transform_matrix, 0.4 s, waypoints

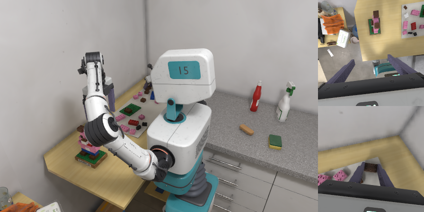R 612 -697 32, 55 -28 -79, -45 -89 0, 46. L 331 173 379, 0 0 -100, 0 -100 0, 128. Base. Camera -286 838 1004, 39 -74 -55, -89 -46 0
right matrix: 0.703 -0.453 0.549 0.612 -0.357 -0.892 -0.279 -0.697 0.616 0.000 -0.788 0.032; gripper: 0.046
left matrix: 1.000 0.002 0.001 0.331 0.002 -1.000 -0.002 0.173 0.001 0.002 -1.000 0.379; gripper: 0.128
base: 0.000 0.000 0.000

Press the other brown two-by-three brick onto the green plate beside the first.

right matrix: 0.650 -0.568 0.505 0.613 -0.448 -0.823 -0.349 -0.680 0.614 0.001 -0.789 0.068; gripper: 0.037
left matrix: 1.000 0.002 0.000 0.330 0.002 -1.000 -0.002 0.173 0.000 0.002 -1.000 0.379
